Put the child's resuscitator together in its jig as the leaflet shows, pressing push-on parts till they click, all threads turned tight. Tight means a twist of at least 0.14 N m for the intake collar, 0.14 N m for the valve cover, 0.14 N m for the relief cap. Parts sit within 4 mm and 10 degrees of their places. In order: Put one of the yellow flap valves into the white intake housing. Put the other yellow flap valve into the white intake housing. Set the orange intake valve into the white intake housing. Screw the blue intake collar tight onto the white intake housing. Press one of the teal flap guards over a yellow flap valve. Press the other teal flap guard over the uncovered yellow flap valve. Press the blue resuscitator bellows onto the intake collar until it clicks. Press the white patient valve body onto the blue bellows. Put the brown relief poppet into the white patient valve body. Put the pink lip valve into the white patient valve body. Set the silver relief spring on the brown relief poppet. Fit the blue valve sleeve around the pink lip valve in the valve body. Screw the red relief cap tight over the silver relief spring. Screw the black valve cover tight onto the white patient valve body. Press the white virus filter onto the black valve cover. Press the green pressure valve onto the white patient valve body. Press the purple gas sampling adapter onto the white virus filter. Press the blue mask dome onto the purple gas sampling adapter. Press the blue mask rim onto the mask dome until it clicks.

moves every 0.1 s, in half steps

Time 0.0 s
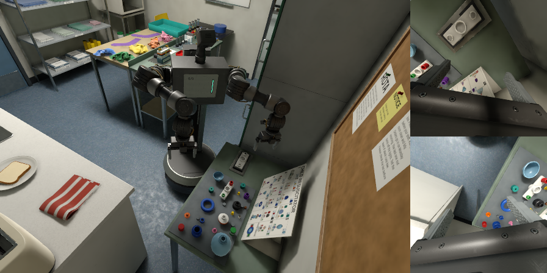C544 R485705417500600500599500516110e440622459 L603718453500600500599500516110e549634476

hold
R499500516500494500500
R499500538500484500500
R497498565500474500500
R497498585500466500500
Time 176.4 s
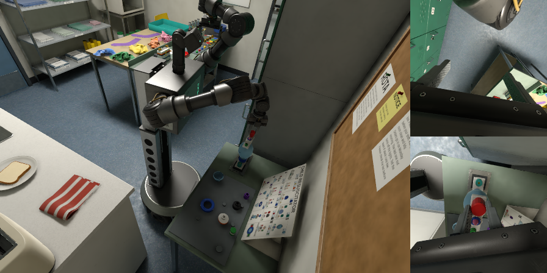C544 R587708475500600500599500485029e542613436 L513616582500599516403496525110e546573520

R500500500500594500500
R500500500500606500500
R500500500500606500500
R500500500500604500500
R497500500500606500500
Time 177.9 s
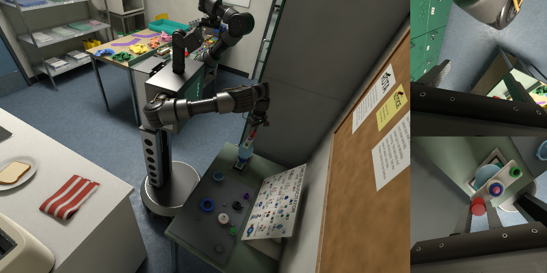C544 R587708476500600500412500452029e546622432 L513616582500599516403496525110e546573520

R499500499500524500500
hold
hold
R499500499500502500510
R499500499500502500508
hold
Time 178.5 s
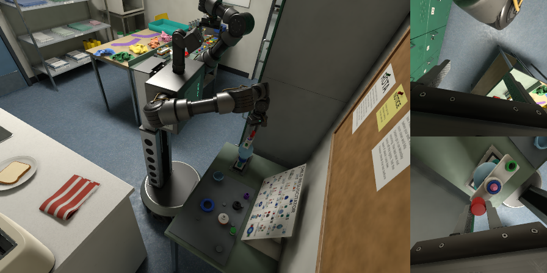C544 R587708475501600500408501461031e546622432 L513616582500599516403496525110e546573520

hold
R500496500
R500478500
R499460493500498500500e489462503
R491462472500488500500e482450482
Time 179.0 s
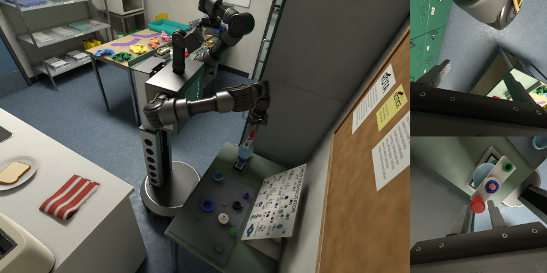C544 R587705475500600500408500462036e545619432 L513616582500599516403496525110e546573520

R484476445500476500500e482458453
R477500424500472500500e486478429
R477520412500474500500
R476536405501470501500
R474542404500464503500
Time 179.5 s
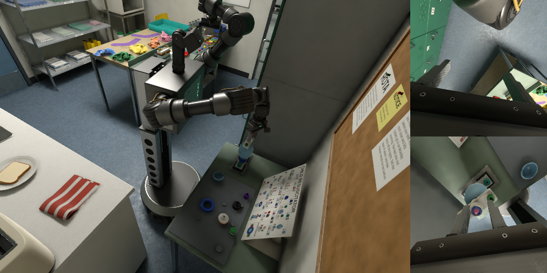C544 R582706456500600500419500441036e541614414 L513616582500599516403496525110e546573520

R474546404500462500500
R473548405500462500500
R473552408500462500500
R474554412500460500500e480516441
R476558414500460500500
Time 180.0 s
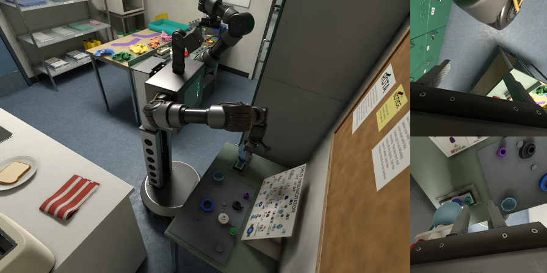C544 R575719432500600500444500417036e536618395 L513616582500599516403496525110e546573520

R479554417500462500500
R477556415499462499500e477544435
R476556414499460499500e473550431
R474556415500460500500e470554434
R476556414500462500500e469552441
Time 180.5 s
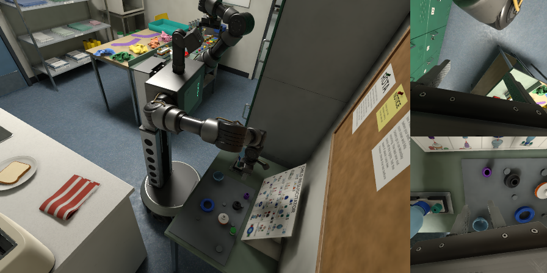C544 R570733410500600500475500403036e530629378 L513616582500599516403496525110e546573520

R476556417500462500500e463560438
R479556417500462500500e463556443
R477558418500466500500e462558448
R480558426500474500500e467548462 Le499502499
R486552446499486499500
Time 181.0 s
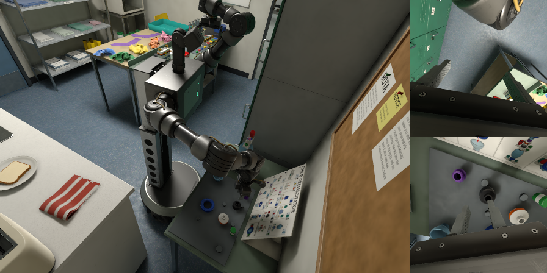C544 R564748389500600501505501400036e520643364 L513616582500599516403496525110e547573521

R491538472
R497520489
hold
hold
R500500500
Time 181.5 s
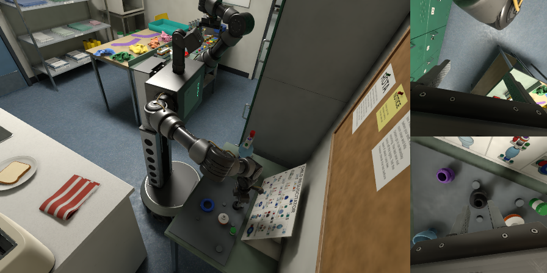C544 R563753385500600500507500400036e519646363 L513616582500599516403496525110e546573520

hold
R500506500
R500518500e497526500
R501526501e500536497
R500528500
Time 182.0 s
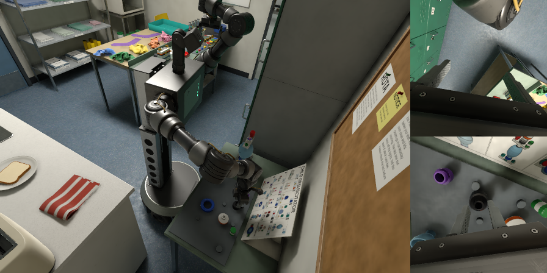C544 R563756385500600500507500400036e519650363 L513616582500599516403496525110e546573520

R500518500
hold
hold
R500500500500500500463
hold
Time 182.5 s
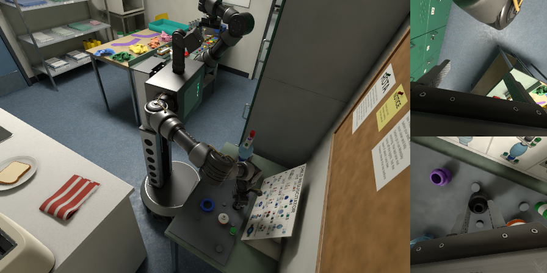C544 R563759385500600500507500400035e519652363 L513616582500599516403496525110e546573520

hold
hold
R500496503
R500480503
R503458508500498500500
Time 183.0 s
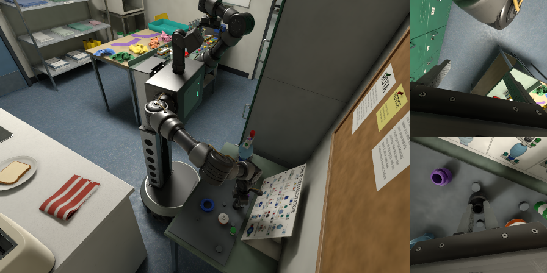C544 R563758385500600500507500400020e519651363 L513616582500599516403496525110e546573520

R507438530500494500500
R513426555500488500500
R517424574499476501500
R518428581500466503500
R520430585501462501500
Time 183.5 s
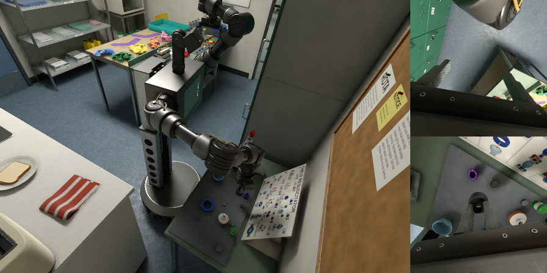C544 R566740399500600500523500403020e524640368 L513616582500599516403496525110e546573520

R520430585500462500500
R520432582500462500500
R520430585501462501500e533442561
R520430585501462501500e530444564
R518430583500462500500
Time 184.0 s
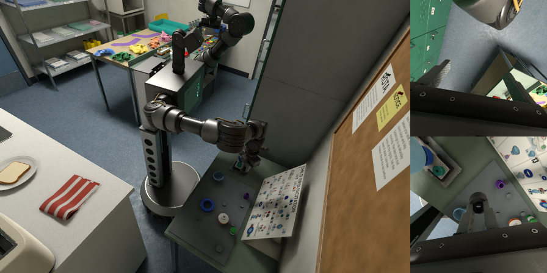C544 R571722421500600500554500416020e532626382 L513616582500599516403496525110e546573520

R518432581500462500500
R520430582500460500500
R520434582500462500500
R521436586500462500500
R520444588500462500500
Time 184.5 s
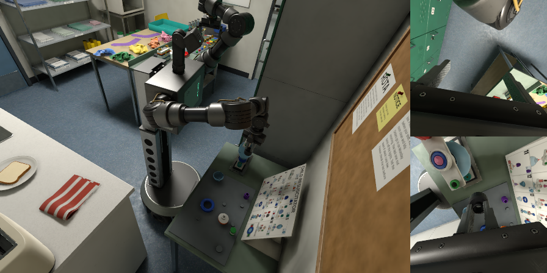C544 R576705442500600500579500439020e536614400 L513616582500599516403496525110e546573520

R520452588500462500500
R521464589500464500500
R520476585500468500500
R516494566501478499500
R510510538
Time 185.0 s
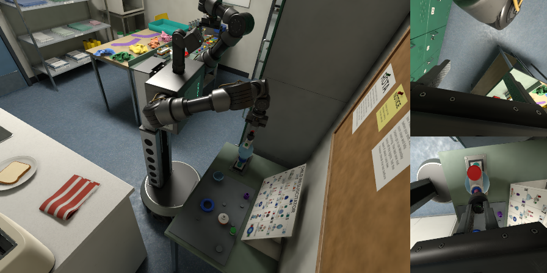C544 R581697463500600499593500464020e540609420 L513616583500599516403496525110e546573520

R504514516
hold
hold
hold
hold
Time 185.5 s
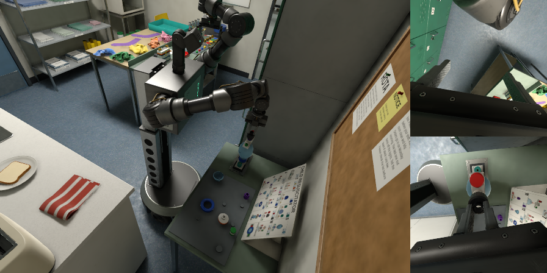C544 R581699465500600500594500465020e541611421 L513616582500599516403496525110e546573520

R500508500
R501518499
R500524497
R499524499
R499522501
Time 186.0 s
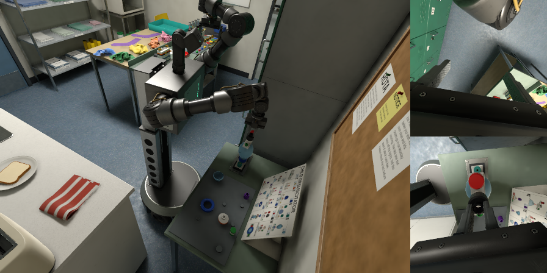C544 R581703465500600500594500465020e542614421 L513616582500599516403496525110e546573520

R500520500500508500500
R500512500500544500500
R500504500500584500500
R500502500500606500500e504510499
R499502499501614501500e501504499
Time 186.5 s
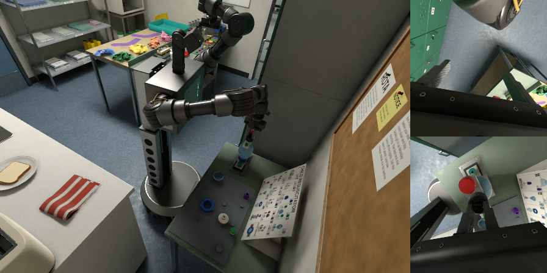C544 R581705465500600500567500425020e543617420 L513616582500599516403496525110e546573520

R499502501500614500500e500500500
R499502501500614500500e501504499
R499502501500614500500e500500500
R500502500500612500500e500502497
R500500500500612500500e499498501
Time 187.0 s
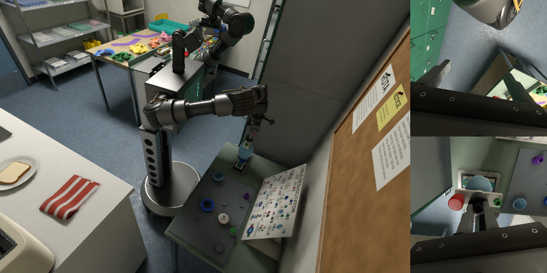C544 R581706465500600500474500404020e543617420 L513616582500599516403496525110e546573520

R500500500500612500500e500502497
R500500500500612500500e500500500
R500500500500612500500e501502499
R500500500500612500500e499496501
R500500500500612500500
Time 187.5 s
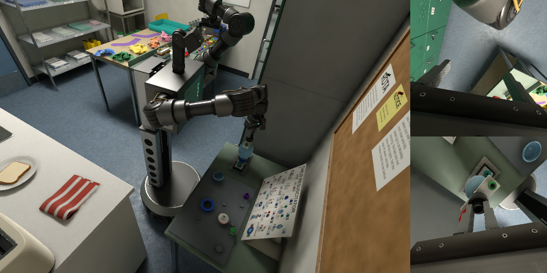C544 R581706465500600500405500470020e543617420 L513616582500599516403496525110e547573520

R500500500500612500500e500500503
R500500500500614500500e499496501
R500500500500612500500e499494504
R500500500500612500500e501502501
R500500500500612500500e500500500
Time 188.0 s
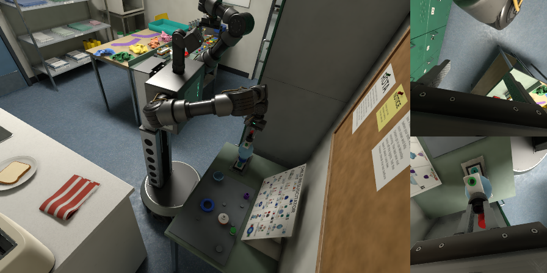C544 R582706465500600500422500563020e543617420 L513616582500599516403496525110e546573520

R500500500500612500500
R500500500500612500500e501506499
R500500497500606500500e501502501
R499500499500568500500
R499500499500528500500
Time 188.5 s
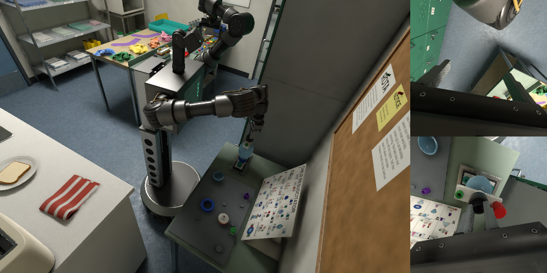C544 R582706465500600500498500600020e544619420 L513616582500599516403496525110e546573520

hold
hold
R500500500500500500510
R500500500500500500509
hold
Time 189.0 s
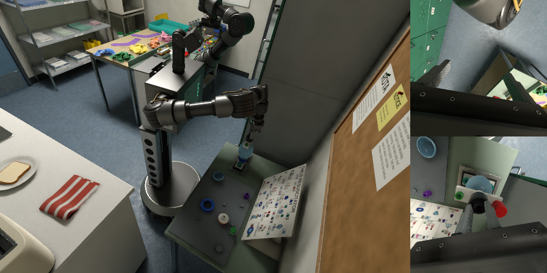C544 R582706465500600500501500600030e544619420 L513616582500599516403496525110e546573520

hold
R500500500500492500500
R500500500500456500500
R500498500500414500500
R499498501499390499500e492470514
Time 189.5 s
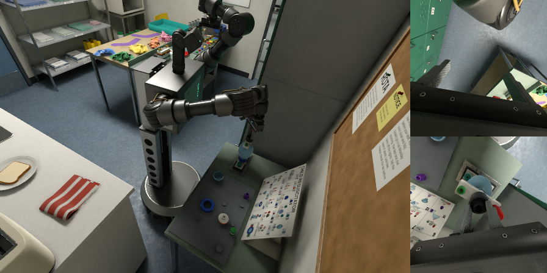C544 R582706465500600500462500593029e543617420 L513616582500599516403496525110e546573520

R499500501500384500500
R500500500500384500500
R500500500500384500500e490472516
R500500500500386500500
R499500499500386500500
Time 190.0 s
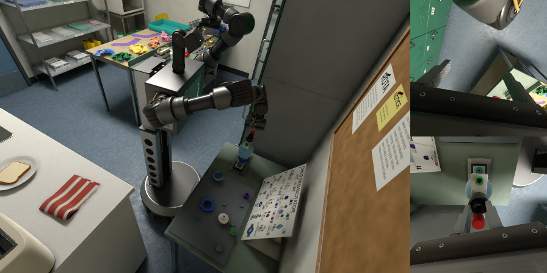C544 R582706465500600500401500516029e541610424 L513616582500599516403496525110e547573521

R500498500500386500500e489474517
R500498500500384500500
R500500500500384500500e493488510
R499500501500384500500e500502497
R499500499500386500500
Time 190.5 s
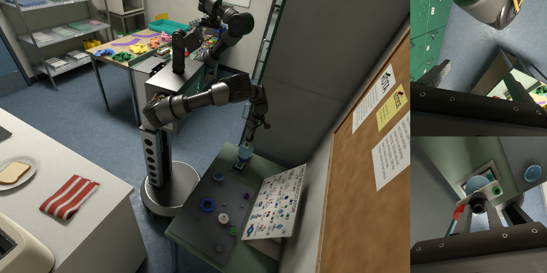C544 R581706465500600500435500424029e539606427 L513616582500599515403496525110e546573520

R500500497500384500500e500498500
R500500500500384500500e501504496
R500498500500384500500
R500500500500384500500e500500500
R500500500500384500500e501504496
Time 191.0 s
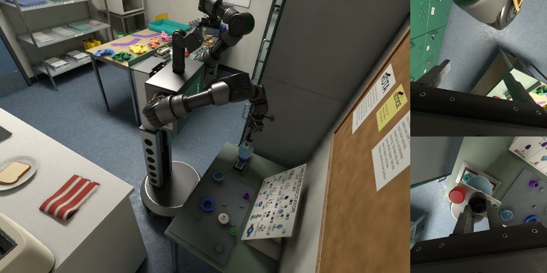C544 R581706465500600500531500405029e539606427 L513616582500599516403496525110e546573520

R500500500501386501500e501504496
R500500500500384500500e499498501
R500500500500382500500e499498501
R499500501500384500500e500500500
R500500500500386500500e500500500
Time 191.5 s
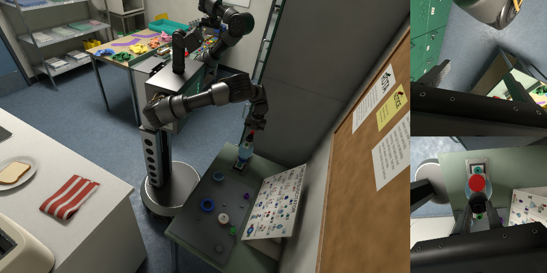C544 R581706465500600500597500476029e539606427 L513616582500599516403496525110e546573520

R500500500500384500500e500500500
R499500499500384500500e499498501
R500500500500384500500e500498500
R500500500500386500500
R500498500500392500500
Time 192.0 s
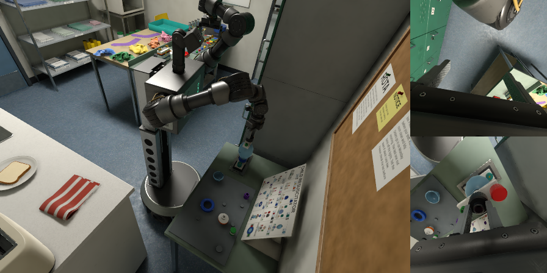C544 R582706465500600500572500570029e539605428 L513616582500599516403496525110e547573521

R500498500500430500500
R500498500500470500500
hold
R499500499500500500471
hold
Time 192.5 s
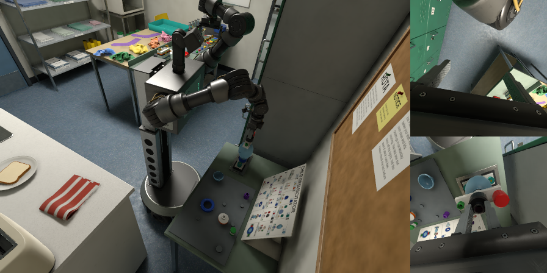C544 R581706465500600500554500584021e538603429 L513616582500599516403496525110e547573521

R500500500
hold
R500500500500508500500
R500500500500546500500
R500500500500588500500
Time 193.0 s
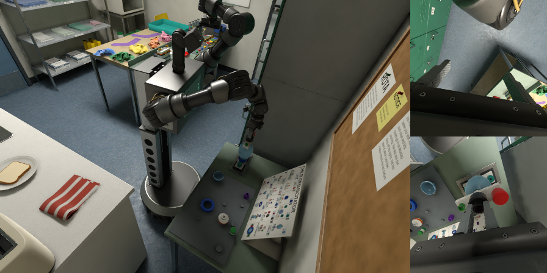C544 R581706465500600500571500571020e538604429 L513616582500599516403496525110e547573521

R500500500500610500500
R500500500500614500500
R499500499500616500500
R499500499500618500500
R500500500500616500500
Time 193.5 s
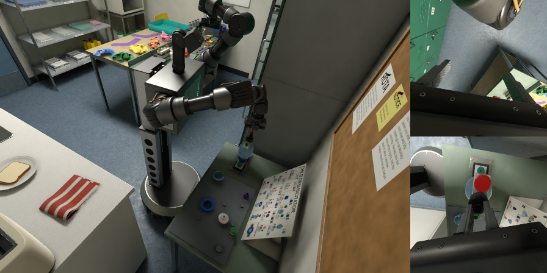C544 R582706465500600500597500477020e541611424 L513616582500599516403496525110e547573521

R500500500500616500500
R499500501500616500500
R500500500500616500500
R500500500500616500500e504516493
R500500500500618500500e501508496
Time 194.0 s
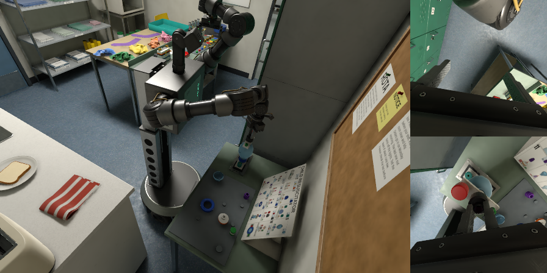C544 R582706465500600500531500405020e543617420 L513616582500599516403496524110e547573521

R499500501500618500500e500502497
R500500500500614500500e501502499
R500500500500614500500e499496501
R500500500500616500500
R497500500499618499500e500500500
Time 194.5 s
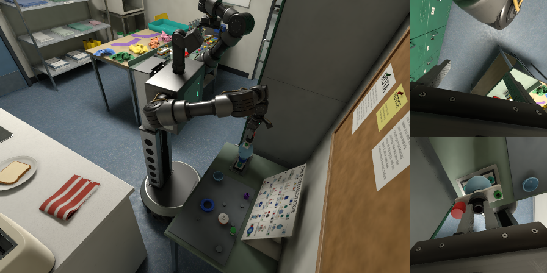C544 R582706465500600501435500424020e543618420 L513616582500599516403496525110e546573520

R500500500500616500500e500498503
R500500500500616500500e499494504
R500500500500614500500e501502501
R500500500500616500500e500500500
R500500500500616500500e500498503
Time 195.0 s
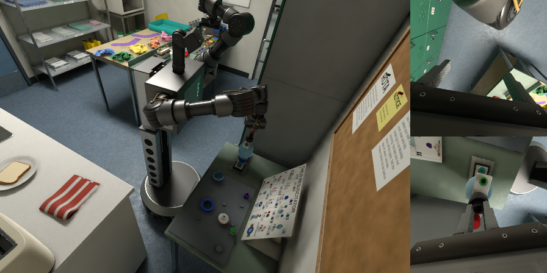C544 R582706465500600500401500516020e543618420 L513616582500599516403496525110e546573520

R499500499500616500500e500498503
R499500499500616500500e500500500
R500500500500616500500e501504501
R500500500500616500500e501502504
R500500500500618500500e501502501
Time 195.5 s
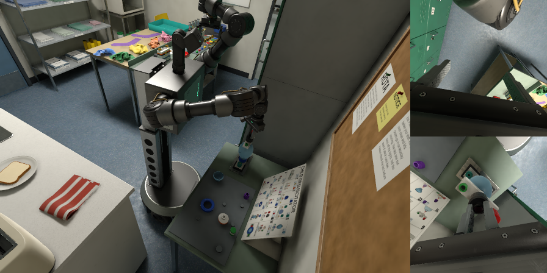C544 R582706465500600500463500593020e543618420 L513616582500599516403496525110e546573520

R499500499500610500500
R500500500500570500500
R500500500500528500500
hold
hold
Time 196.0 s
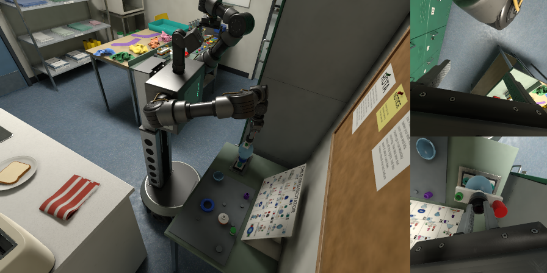C544 R582706465500600500504500600020e544620420 L513616582500599516403496525110e546573520

R499500499500500500510
R499500499500500500509
hold
R500500500
R500500500500492500500
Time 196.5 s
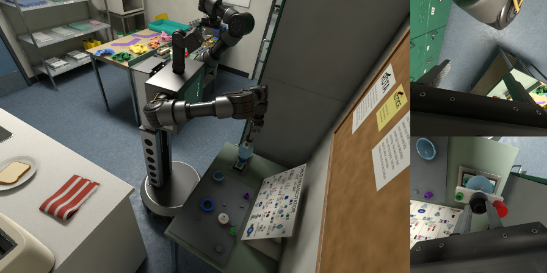C544 R581706465500600500504500600029e544620419 L513616582500599516403496525110e546573520

R500500500500454500500
R500500500500412500500e493476510
R499498501500390500500
R500498500500384500500
R500498500500384500500
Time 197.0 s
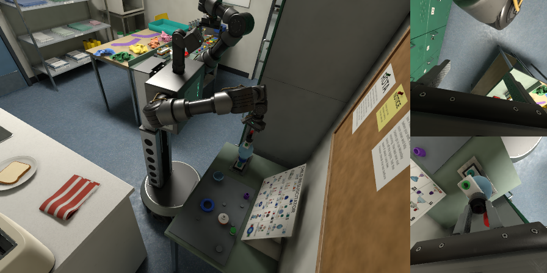C544 R581706465500600500430500572029e542615421 L513616582500599516403496525110e546573520

R500500500500384500500e490472516
R500500500500384500500
R500500500500384500500
R500500500500386500500e490472518
R500500500500384500500
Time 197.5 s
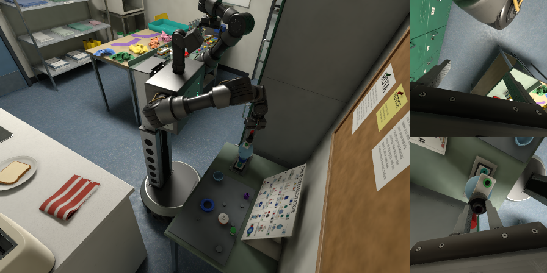C544 R582706465500600500403500477029e540608425 L513616582500599516403496525110e546573520

R500498500500384500500e494486511
R500500500500386500500e499500501
R500500500500384500500
R499500499500386500500e500500500
R499498499500384500500
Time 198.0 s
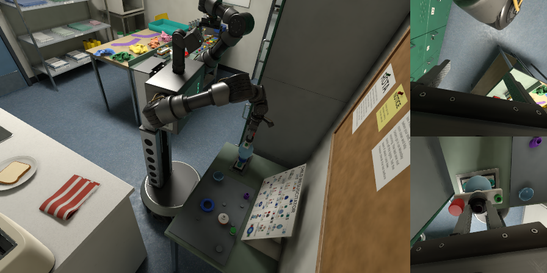C544 R581706465500600500468500405029e539606427 L513616582500599516403496525110e546573520

R500500500500384500500e500502497
R500500500500382500500e503504497
R500500500500384500500e501502496
R501500499500386500500e500498500
R500500500500384500500e501504499
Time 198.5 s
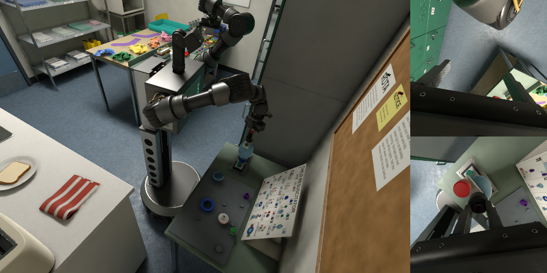C544 R582706465500600500565500424029e539606427 L513616582500599516403496525110e547573520

R499500501500384500500
R499500501500384500500e499498501
R500498500500384500500e500500500
R501498499501384501500e501502496
R500500500500386500500e500500500
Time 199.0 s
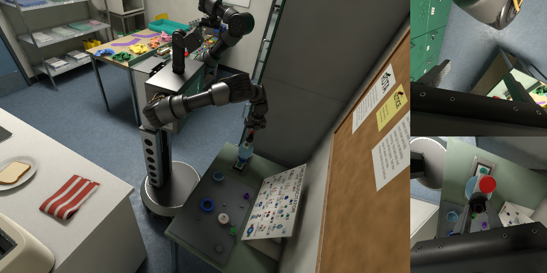C544 R582706465500600500599500515029e539606427 L513616582500599516403496525110e546573520

R500502500500384500500e500502500
R500500500500382500500e499498504
R500498500500392500500
R499500499500430500500
R499500499500472500500
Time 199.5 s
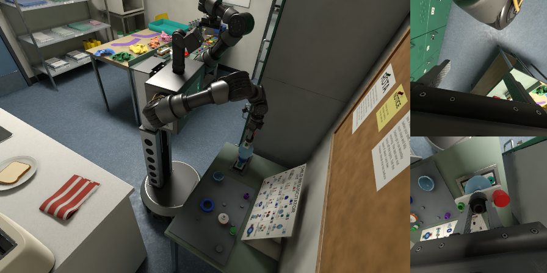C544 R581706465500600500556500583029e538605428 L513616582500599516403496525110e546573520

R500500500
R500500500500500500471
hold
hold
hold
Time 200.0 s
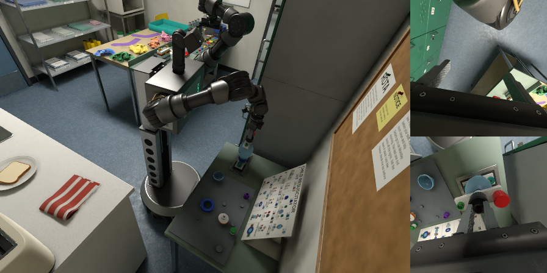C544 R581706465500600500555500584020e538605429 L513616582500599516403496525110e546573520

R500500500500508500500
R500500500500546500500
R500500500500588500500
R500500500500612500500
R500500500500616500500
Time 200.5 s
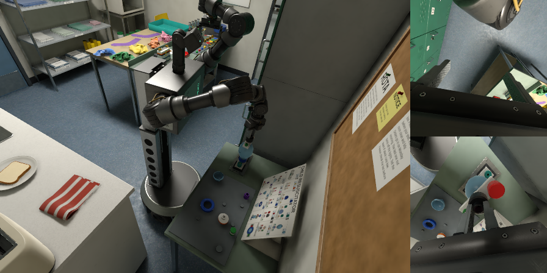C544 R582706465500600500593500537020e540608426 L513616582500599516403496525110e546573520

R500500500500616500500
R499500499500616500500
R500500500500616500500
R500500500500616500500
R499500501500614500500
